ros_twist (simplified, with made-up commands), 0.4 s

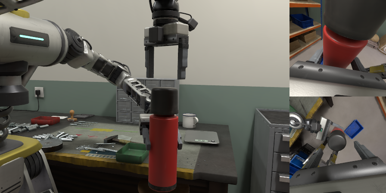R 388 153 1096, 0 0 -100, 86 -50 0, 98. L 391 147 911, 37 -86 -34, -92 -40 1, 73. Camera 520 -464 1112, -28 95 -12, 96 29 1

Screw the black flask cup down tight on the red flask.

right_twist: {linear: {x: 0.001, y: 0.004, z: -0.022}, angular: {x: 0.00, y: 0.00, z: 0.00}}
right_gripper: {position: 0.098}
left_twist: {linear: {x: -0.001, y: -0.001, z: 0.000}, angular: {x: 0.00, y: 0.00, z: 0.00}}
left_gripper: {position: 0.062}
